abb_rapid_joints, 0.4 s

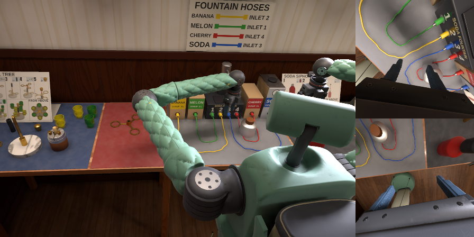R joints -4 119 17 132 120 -79 44, 510 -390 337, 0 0 -100, 0 -100 0, 110. L joints 90 20 -85 100 -90 94 120, 723 -95 179, 0 0 -100, 64 -77 -1, 62. Torso joints 664. Base. Camera -377 442 1020, 77 -17 -61, -17 -98 5
T_ROB_R: MoveAbsJ [-3.7,119.4,16.7,131.9,119.6,-79.1,44.4], vmax, fine, tool0;
T_ROB_R: g_MoveTo 110.0;
T_ROB_L: MoveAbsJ [89.7,19.9,-85.4,100.0,-89.7,94.4,120.1], vmax, fine, tool0;
T_ROB_L: g_MoveTo 62.5;
Set_torso [664.5];
Set_base [0.0,0.0,0.0];

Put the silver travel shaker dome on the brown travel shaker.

T_ROB_R: MoveAbsJ [-3.8,119.5,16.8,131.9,119.7,-79.0,44.5], vmax, fine, tool0;
T_ROB_L: MoveAbsJ [89.8,8.5,-85.7,91.0,-90.5,93.7,126.8], vmax, fine, tool0;
